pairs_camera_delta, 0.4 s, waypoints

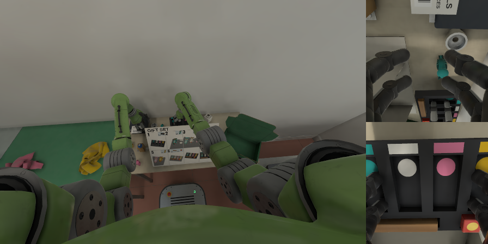R 0 0 911, 0 52 85, 99 -13 8, 100, tips 18 -58 148, 18 58 148, -18 58 148, -18 -58 148. L -253 22 830, 27 50 82, -6 -85 53, 39, tips 18 27 147, 18 -28 146, -18 -26 147, -18 26 147. Base. Head -5 58. Camera 1658, 0 -53 -85

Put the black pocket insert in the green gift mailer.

R: position x=+64 y=-48 z=-81 rotation rx=+2.2 ry=-2.1 rz=-4.1 grip=-15 thumb thumb_x=+0 thumb_y=+32 thumb_z=-1 index index_x=+0 index_y=-50 index_z=-6 middle middle_x=+0 middle_y=-49 middle_z=-5 ring ring_x=+0 ring_y=+50 ring_z=-6 | L: position x=+0 y=+0 z=+0 rotation rx=+0.1 ry=-0.1 rz=+0.0 grip=+1 thumb thumb_x=+0 thumb_y=+0 thumb_z=+0 index index_x=+0 index_y=+0 index_z=+0 middle middle_x=+0 middle_y=+0 middle_z=+0 ring ring_x=+0 ring_y=+0 ring_z=+0 | base forward=+0 left=+0 turn_left=+0.0
